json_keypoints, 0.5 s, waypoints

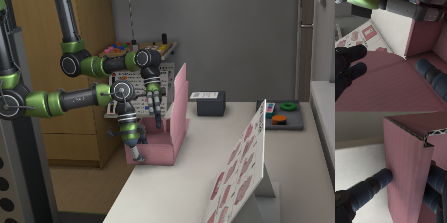R 440 -120 755, 14 32 -94, -8 95 32, 8, tips 0 -7 144, 12 19 145, -12 17 147. L 482 -45 867, 26 -86 -43, -2 45 -89, 56, tips 0 38 146, 12 -36 147, -12 -36 147. Base. Camera 831 -1297 1390, -22 90 -36, 97 21 -8
{"right": {"points": [423.1, -158.4, 867.1, 441.3, -132.7, 750.5, 439.1, -106.6, 759.2], "thumb": [0.0, -6.6, 143.9], "index": [11.5, 18.6, 145.0], "middle": [-11.5, 17.4, 146.9]}, "left": {"points": [450.9, 58.5, 918.7, 481.0, -28.1, 832.4, 482.2, -62.1, 900.7], "thumb": [0.0, 37.6, 145.7], "index": [11.5, -35.7, 146.9], "middle": [-11.5, -36.0, 147.1]}, "base": [0.0, 0.0, 0.000]}

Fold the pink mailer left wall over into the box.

{"right": {"points": [429.7, -146.0, 928.0, 446.3, -139.2, 806.2, 445.8, -86.8, 821.3], "thumb": [0.0, -25.4, 145.0], "index": [11.5, 27.7, 146.1], "middle": [-11.5, 24.3, 146.7]}, "left": {"points": [396.3, 179.4, 917.0, 429.6, 95.7, 816.5, 430.2, 49.6, 931.1], "thumb": [0.0, 60.7, 145.6], "index": [11.5, -60.0, 146.9], "middle": [-11.5, -60.0, 147.0]}}
